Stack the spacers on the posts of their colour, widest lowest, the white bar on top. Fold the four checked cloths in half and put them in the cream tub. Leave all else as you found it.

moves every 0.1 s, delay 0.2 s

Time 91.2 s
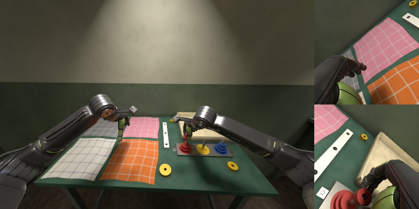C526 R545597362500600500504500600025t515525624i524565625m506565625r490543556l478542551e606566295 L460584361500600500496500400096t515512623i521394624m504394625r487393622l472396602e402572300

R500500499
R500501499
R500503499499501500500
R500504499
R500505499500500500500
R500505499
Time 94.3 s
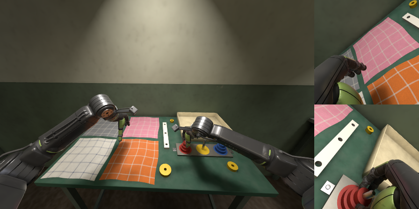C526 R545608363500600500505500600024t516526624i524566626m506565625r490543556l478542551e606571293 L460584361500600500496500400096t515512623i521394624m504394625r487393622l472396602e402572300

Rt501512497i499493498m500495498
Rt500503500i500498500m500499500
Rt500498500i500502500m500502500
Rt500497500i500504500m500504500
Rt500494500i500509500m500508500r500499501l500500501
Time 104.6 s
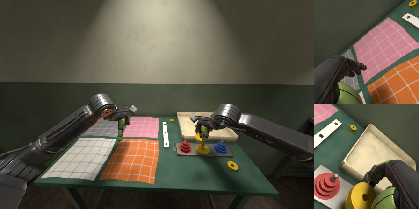C526 R563592358499600500505500600048t515513625i524577626m507577625r490543556l478542551e619558282 L460584361500600500496500400096t515512623i521394624m504394625r487393622l472396602e402572300

R511508505
R505511502m499490498r500501500
R501508500
hold
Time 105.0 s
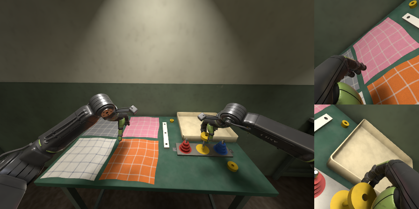C526 R570595361499600500505500600048t515513625i524577626m507577625r490543556l478542551e620559281 L460584361500600500496500400096t515512623i521394624m504394625r487393622l472396602e402572300

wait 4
R499498499
hold
hold
R499499499
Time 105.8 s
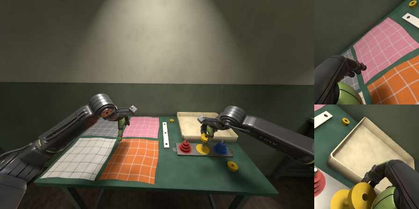C526 R570596361500600500505500600048t515514625i524577626m506577625r490543556l478542551e620560280 L460584361500600500496500400096t515512623i521394624m504394625r487393622l472396602e402572300

R498500499
R498501500
R499503500
R500504500
R500504499
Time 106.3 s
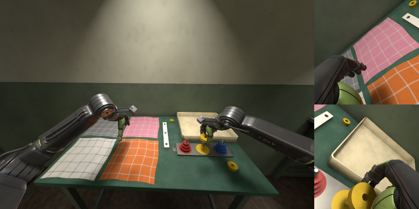C526 R570598361500600500505500600048t515514625i524577626m506577625r490543556l478542551e620560281 L460584361500600500496500400096t515512623i521394624m504394625r487393622l472396602e402572300

R500504499
R499504499
R499504499
R499504499
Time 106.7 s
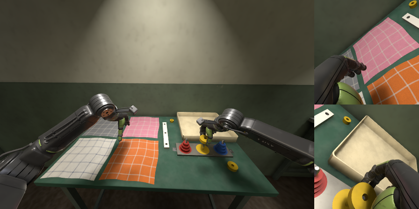C526 R570600361500600500505500600048t515514625i524577626m506577625r490543556l478542551e620561281 L460584361500600500496500400096t515512623i521394624m504394625r487393622l472396602e402572300

R500505499
R500505499
R499504499
R499504499
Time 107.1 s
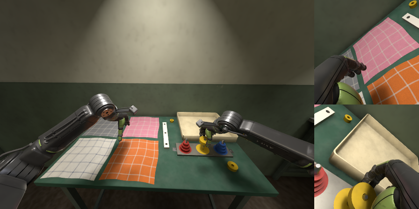C526 R570603361500600500505500600048t515514625i524577626m506577625r490543556l478542551e620562280 L460584361500600500496500400096t515512623i521394624m504394625r487393622l472396602e402572300

R499504499
R500504499
R499504499
R499504499
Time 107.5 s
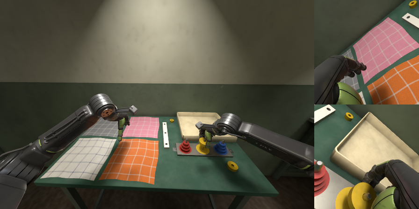C526 R570605362500600500505500600048t515514625i524577626m506577625r490543556l478542551e620563280 L460584361500600500496500400096t515512623i521394624m504394625r487393622l472396602e402572300

R499504499
R500505499
R500505499
R499504499
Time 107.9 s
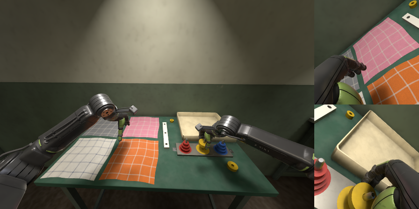C526 R570608361500600500505500600048t515514625i524577626m506577625r490543556l478542551e620564280 L460584361500600500496500400096t515512623i521394624m504394625r487393622l472396602e402572300

R499504499
R499504499
R500504499
R499504499
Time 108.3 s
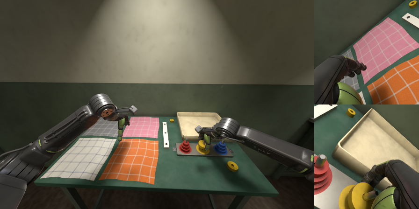C526 R570610361500600500505500600048t515514625i524577626m506577625r490543556l478542551e620565280 L460584361500600500496500400096t515512623i521394624m504394625r487393622l472396602e402572300

R499505499
R499504499
R500504499
R499504499
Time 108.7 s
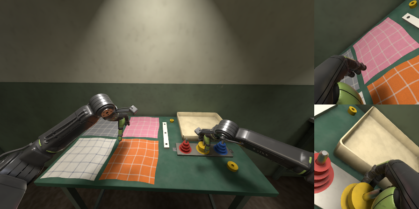C526 R570612361500600500505500600048t514514625i524577626m506577625r490543556l478542551e620566280 L460584361500600500496500400096t515512623i521394624m504394625r487393622l472396602e402572300

R499505499
R499504499
R499504499i498489498m501490498
R499504499
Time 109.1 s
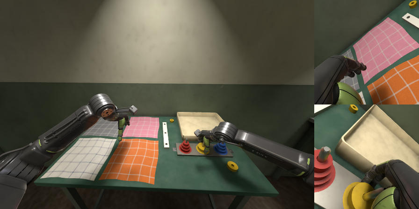C526 R570615361500600500505500600048t514514625i524577626m506577625r490543556l478542551e620567280 L460584361500600500496500400096t515512623i521394624m504394625r487393622l472396602e402572300

R499503499
R499498499
hold
hold
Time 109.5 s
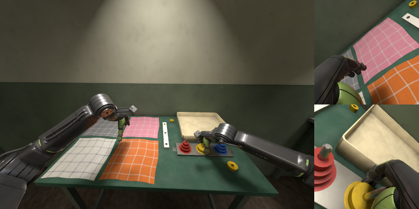C526 R570616362500600500505500600048t514514625i523577625m506577626r490543556l478542551e620567280 L460584361500600500496500400096t515512623i521394624m504394625r487393622l472396602e402572300

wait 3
R500499499t502517497i499491498m500492498
Rt501507500i500497500m500497500
Rt500499500i500501500m500501500
Rt500497500i500503500m500503500
Rt500496500i500505500m500505500
Rt501491500i500511500m500512500r500500503l500499501
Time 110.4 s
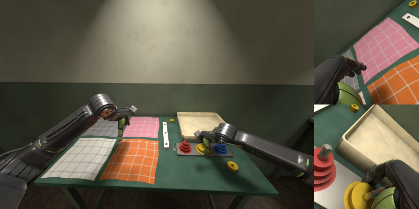C526 R570616362500600500505500600052t514511625i524578626m506578626r490543556l478542551e620567280 L460584361500600500496500400096t515512623i521394624m504394625r487393622l472396602e402572300

R499499499t501494500i500508500m500512499r500497506l501498505
Rt501497500m500511499r500498504l500498504
R500498499t500501500m500504500r500498506l501498506
R500492499m501500500r500499505
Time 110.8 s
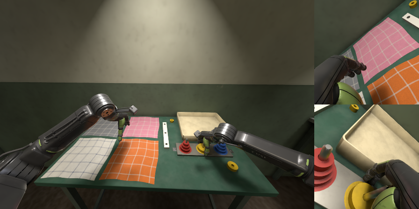C526 R570616361500600500505500600069t515505625i524588626m506590625r490541561l478540555e620567280 L460584361500600500496500400096t515512623i521394624m504394625r487393622l472396602e402572300

R500485500500499500500m500498500l501499504
R500478499m500497500
R500473499r500500501l500500501
R500470499
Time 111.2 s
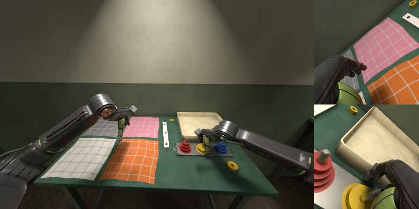C526 R570610361500600500504500600068t515506625i524588625m506589625r490540565l479539559e620565280 L460584361500600500496500400096t515512623i521394624m504394625r487393622l472396602e402572300

R499471499m500499500
R499475499
R499480499
R500488499
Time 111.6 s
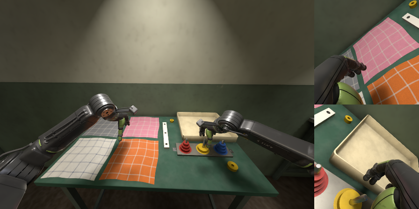C526 R570599361500600500504500600067t515506625i524588625m506588625r490540566l479539559e620561281 L460584361500600500496500400096t515512623i521394624m504394625r487393622l472396602e402572300

R500494499
hold
hold
hold
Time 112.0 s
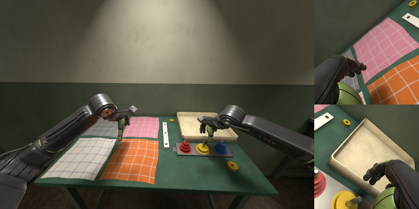C526 R570596361500600500504500600067t515506625i524588625m506588625r490540566l479539559e620560281 L460584361500600500496500400096t515512623i521394624m504394625r487393622l472396602e402572300

hold
R500500499
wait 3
R506499494t500504500i500495500m500495500
R513498487
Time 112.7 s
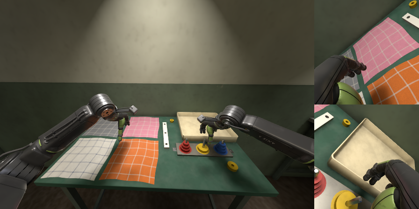C526 R570596361500600500504500600067t515506625i524588625m506588625r490540566l479539559e620560281 L460584361500600500496500400096t515512623i521394624m504394625r487393622l472396602e402572300

R519497481i500495500m500495500
R523497478500500499500t500503500
R526497475m500498500
R528497472t501509499i500495499m500495499r500500498l500501498
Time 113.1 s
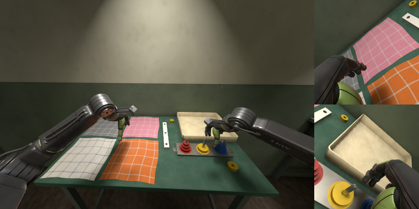C526 R577596354500600500504500600058t515510625i524582625m506582625r490540566l479539559e626559272 L460584361500600500496500400096t515512623i521394624m504394625r487393622l472396602e402572300

R530498471t500502500i500498500m500498500r499500500l500501500
R530501471i500501500m500501500r500500501l500500501
R527510474t500497500r500500501
R522519478t500498500
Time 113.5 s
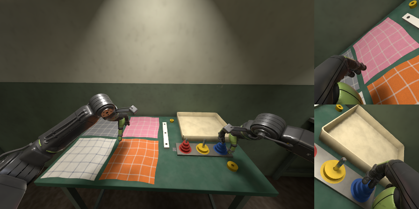C526 R591596341500600500504500600052t515513625i524581625m506581625r490540566l478539560e633558256 L460584361500600500496500400096t515512623i521394624m504394625r487393622l472396602e402572300

R513527486
R505529494
R501526498
R500520499
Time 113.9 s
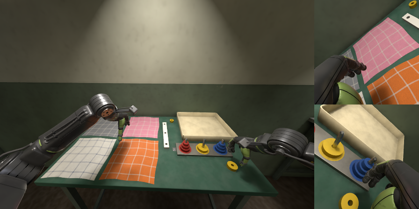C526 R596606336500600500504500600055t515512624i524582625m506582625r490540566l478539560e635559247 L460584361500600500496500400096t515512623i521394624m504394625r487393622l472396602e402572301

R499510499
hold
hold
hold
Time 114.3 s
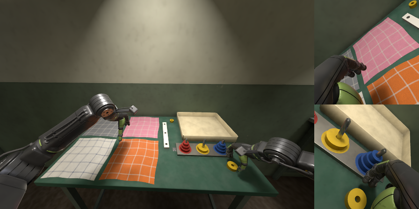C526 R597612336500600500504500600055t515512624i524582625m506582625r490540566l478539560e635560246 L460584361500600500496500400096t515512623i521394624m504394625r487393622l472396602e402572301

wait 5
R499499499
R499502499
R499504499
R499505499501501501500
R499505499
